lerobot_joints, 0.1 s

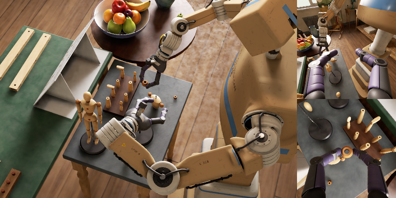R joints 25 45 -48 86 -40 -17 138, 426 -258 882, 40 41 -82, 70 -72 -2, 23, tips 0 -20 146, 0 20 146. L joints 74 27 -67 72 -83 49 105, 344 67 1194, -48 -80 -35, -85 53 -4, 43, tips 0 30 146, 0 -30 147. Torso joints 666. Base. Camera 292 918 2464, 6 -57 -82, -99 -14 3
{"right_j1.pos": 24.5, "right_j2.pos": 45.4, "right_j3.pos": -47.6, "right_j4.pos": 86.3, "right_j5.pos": -39.7, "right_j6.pos": -17.5, "right_j7.pos": 137.9, "right_grip.pos": 18, "right_thumb_x.pos": 0.0, "right_thumb_y.pos": -19.6, "right_thumb_z.pos": 145.6, "right_index_x.pos": 0.0, "right_index_y.pos": 20.2, "right_index_z.pos": 146.2, "left_j1.pos": 74.3, "left_j2.pos": 27.4, "left_j3.pos": -66.7, "left_j4.pos": 71.5, "left_j5.pos": -83.4, "left_j6.pos": 49.3, "left_j7.pos": 105.2, "left_grip.pos": 34, "left_thumb_x.pos": 0.0, "left_thumb_y.pos": 30.1, "left_thumb_z.pos": 146.1, "left_index_x.pos": 0.0, "left_index_y.pos": -29.8, "left_index_z.pos": 146.8, "t1.pos": 666.2, "forward.pos": 0.0, "left.pos": 0.0, "turn_left.pos": 0.0}

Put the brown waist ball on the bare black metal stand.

{"right_j1.pos": 30.2, "right_j2.pos": 43.9, "right_j3.pos": -47.5, "right_j4.pos": 92.1, "right_j5.pos": -49.5, "right_j6.pos": -19.4, "right_j7.pos": 142.1, "right_grip.pos": 6, "right_thumb_x.pos": 0.0, "right_thumb_y.pos": -9.6, "right_thumb_z.pos": 142.6, "right_index_x.pos": 0.0, "right_index_y.pos": 6.4, "right_index_z.pos": 141.3, "left_j1.pos": 74.3, "left_j2.pos": 27.4, "left_j3.pos": -66.7, "left_j4.pos": 71.6, "left_j5.pos": -83.4, "left_j6.pos": 49.2, "left_j7.pos": 105.2, "left_grip.pos": 35, "left_thumb_x.pos": 0.0, "left_thumb_y.pos": 30.4, "left_thumb_z.pos": 146.1, "left_index_x.pos": 0.0, "left_index_y.pos": -30.2, "left_index_z.pos": 146.9, "t1.pos": 666.2, "forward.pos": 0.0, "left.pos": 0.0, "turn_left.pos": 0.0}
